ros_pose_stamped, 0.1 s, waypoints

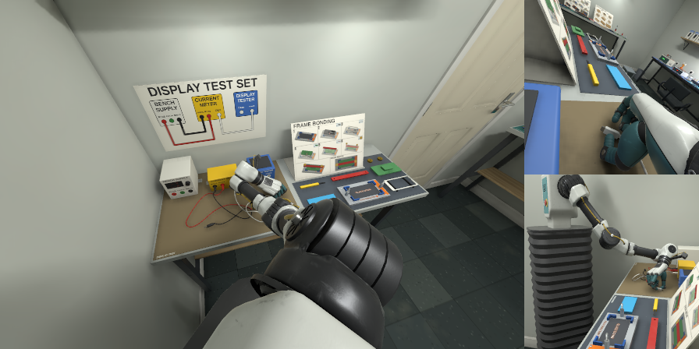R 289 -566 1, -15 -25 -96, -95 -23 21, 12, tips 18 28 106, 17 66 108, 6 44 74, -10 40 66, -21 39 60. Base. Head -55 46. Camera 37 -71 706, 40 -57 -72, -82 -57 0
pose: {position: {x: 0.2891, y: -0.5656, z: 0.0008}, orientation: {x: 0.785, y: -0.602, z: 0.019, w: 0.146}}
gripper: {position: 0.0116}
thumb: {thumb_x: 0.0176, thumb_y: 0.0283, thumb_z: 0.1062}
index: {index_x: 0.0174, index_y: 0.0660, index_z: 0.1079}
middle: {middle_x: 0.0062, middle_y: 0.0437, middle_z: 0.0743}
ring: {ring_x: -0.0097, ring_y: 0.0403, ring_z: 0.0663}
little: {little_x: -0.0210, little_y: 0.0389, little_z: 0.0595}
base: {forward: 0.0000, left: 0.0000, turn_left: 0.000}
head: {pan: -0.962, tilt: 0.801}

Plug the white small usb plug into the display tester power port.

pose: {position: {x: 0.2887, y: -0.5666, z: 0.0004}, orientation: {x: 0.786, y: -0.600, z: 0.029, w: 0.146}}
gripper: {position: 0.0111}
thumb: {thumb_x: 0.0175, thumb_y: 0.0280, thumb_z: 0.1060}
index: {index_x: 0.0174, index_y: 0.0665, index_z: 0.1075}
middle: {middle_x: 0.0061, middle_y: 0.0440, middle_z: 0.0744}
ring: {ring_x: -0.0098, ring_y: 0.0404, ring_z: 0.0665}
little: {little_x: -0.0215, little_y: 0.0389, little_z: 0.0603}
base: {forward: 0.0002, left: -0.0001, turn_left: 0.000}
head: {pan: -0.954, tilt: 0.799}
